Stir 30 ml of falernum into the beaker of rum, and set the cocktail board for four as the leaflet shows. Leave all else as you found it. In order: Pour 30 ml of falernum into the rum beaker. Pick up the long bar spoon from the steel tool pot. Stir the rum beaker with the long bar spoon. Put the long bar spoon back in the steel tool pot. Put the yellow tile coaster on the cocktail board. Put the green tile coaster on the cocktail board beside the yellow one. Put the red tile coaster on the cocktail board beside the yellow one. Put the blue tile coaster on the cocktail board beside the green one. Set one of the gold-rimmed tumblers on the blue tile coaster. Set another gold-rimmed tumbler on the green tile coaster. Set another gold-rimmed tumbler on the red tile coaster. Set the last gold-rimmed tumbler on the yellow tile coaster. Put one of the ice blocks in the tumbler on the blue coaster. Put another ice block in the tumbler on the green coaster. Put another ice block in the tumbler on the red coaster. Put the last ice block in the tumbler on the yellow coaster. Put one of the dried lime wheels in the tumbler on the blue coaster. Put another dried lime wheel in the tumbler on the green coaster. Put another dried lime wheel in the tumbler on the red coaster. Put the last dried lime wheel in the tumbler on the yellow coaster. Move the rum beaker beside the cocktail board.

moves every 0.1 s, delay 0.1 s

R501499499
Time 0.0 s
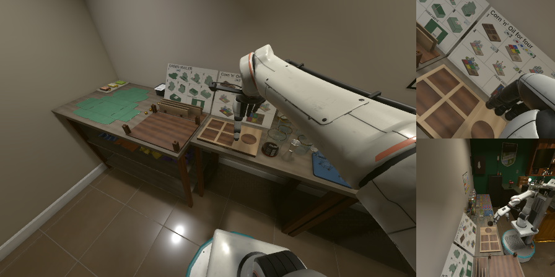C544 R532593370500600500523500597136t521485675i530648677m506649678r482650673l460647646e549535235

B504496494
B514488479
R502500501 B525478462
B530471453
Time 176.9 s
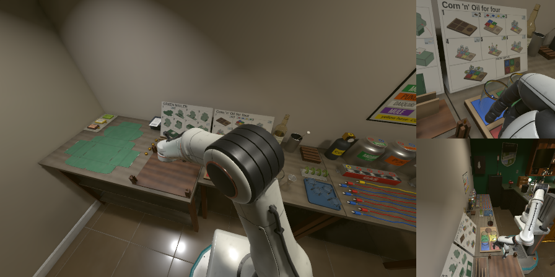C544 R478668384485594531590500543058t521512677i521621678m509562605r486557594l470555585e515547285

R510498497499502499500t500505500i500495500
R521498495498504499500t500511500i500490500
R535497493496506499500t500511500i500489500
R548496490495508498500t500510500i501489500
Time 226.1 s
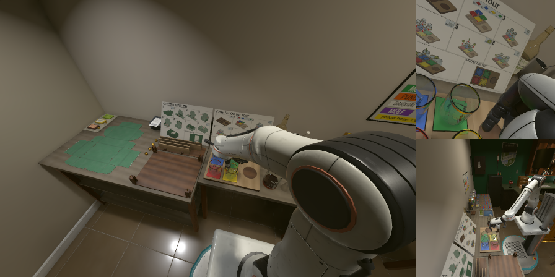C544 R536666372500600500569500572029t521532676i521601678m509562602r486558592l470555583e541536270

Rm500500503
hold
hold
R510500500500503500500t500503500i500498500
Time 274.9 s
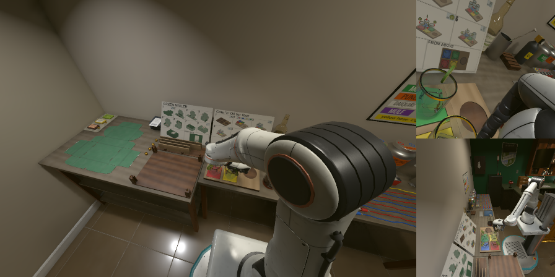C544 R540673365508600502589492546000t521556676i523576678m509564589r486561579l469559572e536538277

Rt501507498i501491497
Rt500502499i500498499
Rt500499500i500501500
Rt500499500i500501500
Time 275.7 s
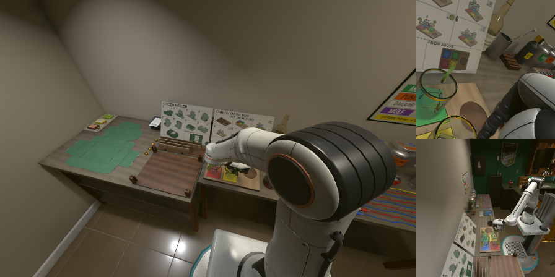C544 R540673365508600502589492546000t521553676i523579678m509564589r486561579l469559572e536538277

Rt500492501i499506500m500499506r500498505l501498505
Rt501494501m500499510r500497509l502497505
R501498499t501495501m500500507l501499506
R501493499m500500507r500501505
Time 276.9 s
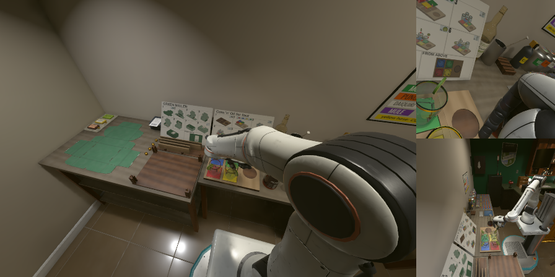C544 R540662364508600502589492546005t521548677i522586678m509562605r486557594l470556584e539536269

hold
R503499499t500496500i499504500
R506499499t500490500i499509500
R509499499499501500500t500485500i499514500
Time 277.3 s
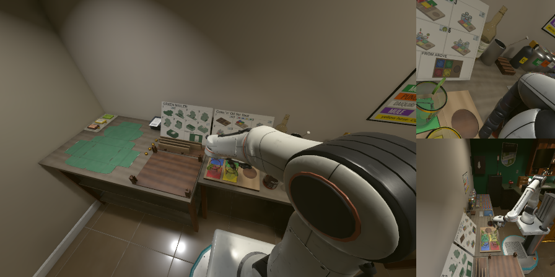C544 R541662364508600502589492546007t521546677i522587678m509562606r486557594l470556584e539536269

R511499499t500483500i499517500
R513499499499500500500t500482500i500518500
R516499498498501500500t500482500i500518500
R518498498498501500500t500482500i500518500
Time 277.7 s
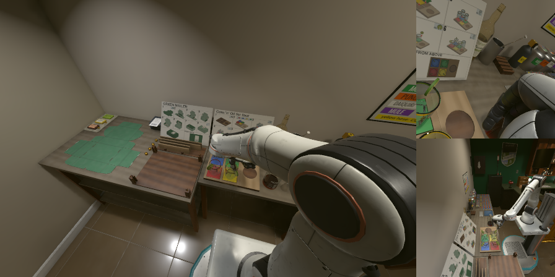C544 R546661364508600500589493545038t521525677i521608678m509562606r486557594l470556584e540535268

R520498498498501500500t500482500i500518500
R524497498498501500500i500512500
R526497498497501499500
R527497498497501499500
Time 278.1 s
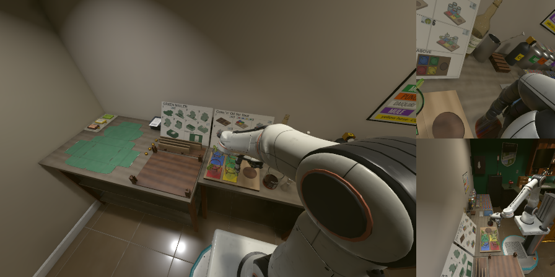C544 R555661364507600496590495544068t521506677i521628678m509562606r486557594l470556584e542535268

R527498498498501500500
R527497498498501500500
R527497497498500499500
R528497497498500499500
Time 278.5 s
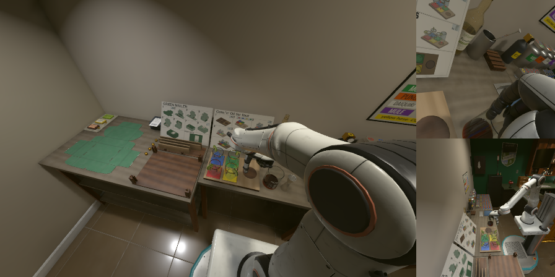C544 R565660363507600492590497543069t521504677i521628678m509562606r486557594l470556584e544535267

R527497497498500499500
R526497498498500499500
R526497498
R526497497499500499500
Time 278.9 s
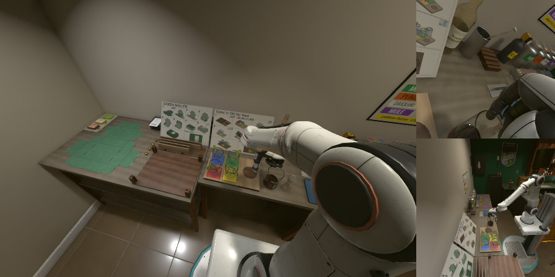C544 R578659362507599489590499543069t521504677i521628678m509562606r486557594l470556584e546535267

R525497497498500499500
R522497497
R520498498499500500500
R517498498
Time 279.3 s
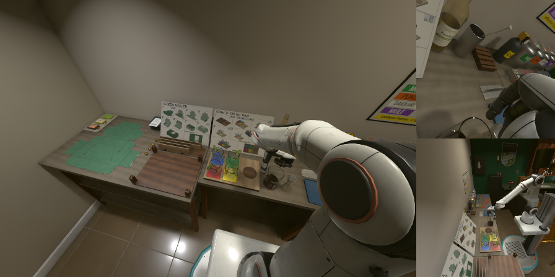C544 R588658361507599486590500544069t521504677i521628678m509562606r486557594l470556584e548535267

R514498498499499499500
R511498498
R509498498
R507499498
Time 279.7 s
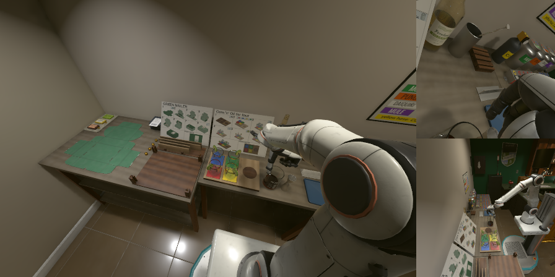C544 R594658361507599485590500545069t521504677i521628678m509562606r486557594l470556584e549535267

R505499499
hold
hold
hold
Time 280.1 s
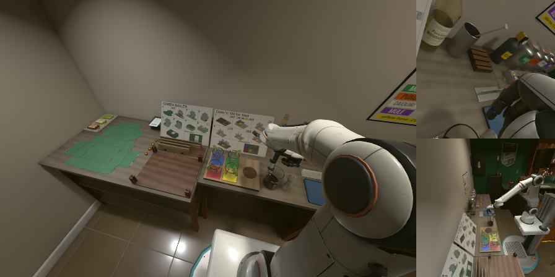C544 R596657361507599485590500544069t521504677i521628678m509562606r486557594l470556584e549535267

hold
hold
R499500499
hold
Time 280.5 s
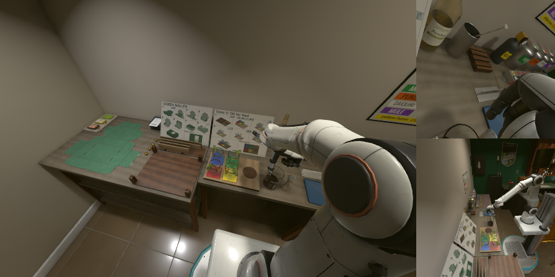C544 R596657361508599485590500544069t521504677i521628678m509562606r486557594l470556584e549535267

hold
hold
R501508500
R501517500
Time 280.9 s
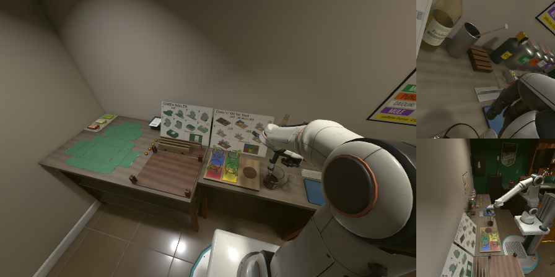C544 R596658361508599485590500544069t521504677i521628678m509562606r486557594l470556584e549535267

R502528500
R502533501
R501528500
R500518499
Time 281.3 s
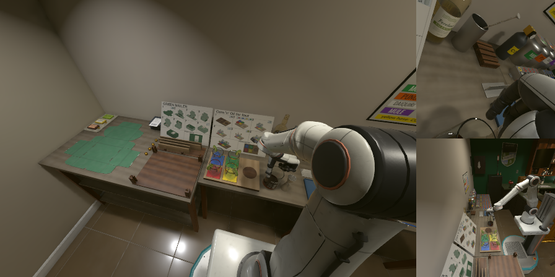C544 R597670361507599484590500544069t521504677i521628678m509562606r486557594l470556584e551537275

R500508499
R500502499
hold
hold
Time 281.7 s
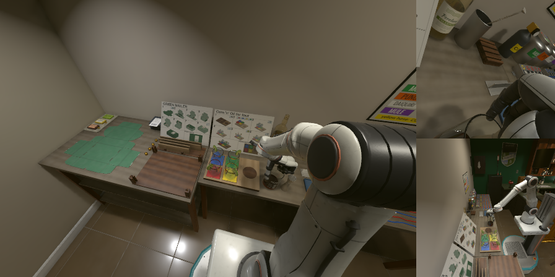C544 R597674361507599485590500544069t521504677i521628678m509562606r486557594l470556584e552538278

Rt500501500i500498500
Rt500504500i500496500
Ri500496500
Rt500504500i500496500
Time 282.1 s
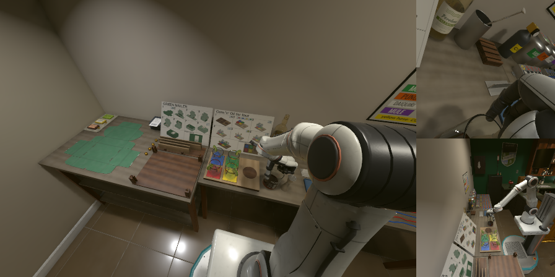C544 R597674361508599485590500544066t521506677i521625678m509562606r486557594l470556584e552538278

Rt500503500i500496500
Rt500503500i500496500
Rt500503500i500495500
Rt500504500i500495500
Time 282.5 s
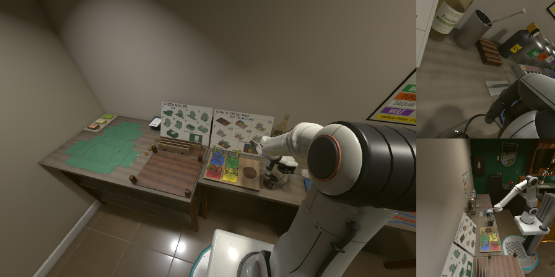C544 R597674361508599485590500544060t521510677i521621678m509562606r486557594l470556584e552538278

Ri500495500
Rt500499500i500495500
Rt501510500i501490500m500500498r500500498l500500499
Rt501522499i502478498m500499495r500500496l500500496
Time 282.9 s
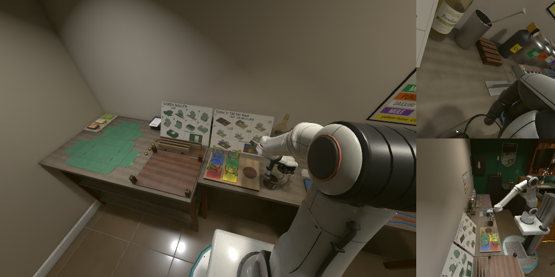C544 R597674361508599485590500544057t521511677i521617678m509562606r486557594l470556584e552538278

R500498499t502533496i503469495r500500496l501500496
R500490499m500500495r500500496l501501496
R499480500t502533495i503468494m500500495r500500496l501501496
R495465502500498500500r500500496
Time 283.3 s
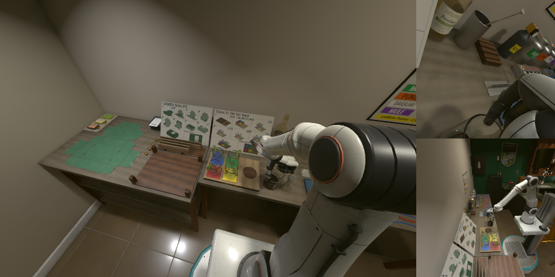C544 R597672361508599485590500544053t522514677i522615678m509562600r486557589l470556580e551538277

R489455506500496500500m500500496r500501496l500501497
R474456516500491500500m501500496r499501496l500501497
R459466525500486500500
R450476530500483500500t501533496m500500496r499501496l500501497
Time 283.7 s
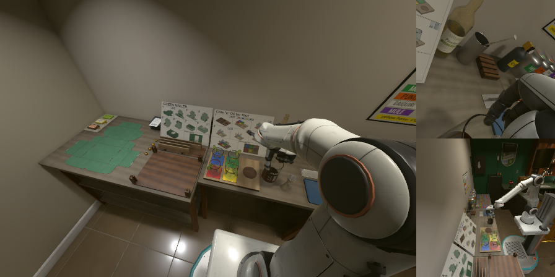C544 R588655366510599486585499553053t522514677i522615678m509562594r486558584l470558576e549535268

R450485529500483500500
R462504522499486501500m500501497l500501498
R476521514499490502500m500502498r500502498
R490525506500495502500
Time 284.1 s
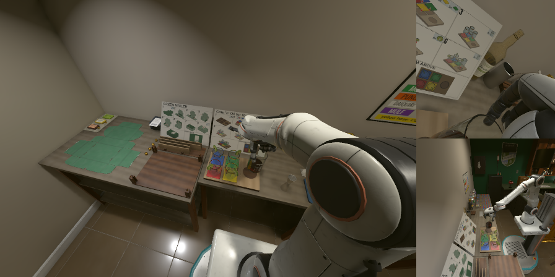C544 R570653377514598487571499571054t522514677i522615678m509562590r486558581l469559573e546535269

R498518501
R500509498m500501499r500502499
hold
hold
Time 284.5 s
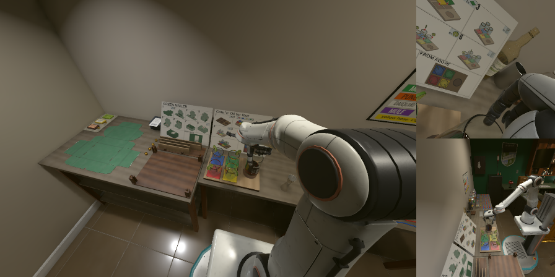C544 R569661378513598488569500572054t521514677i522615678m509564589r486560580l469559573e546537274

hold
hold
hold
R500503500
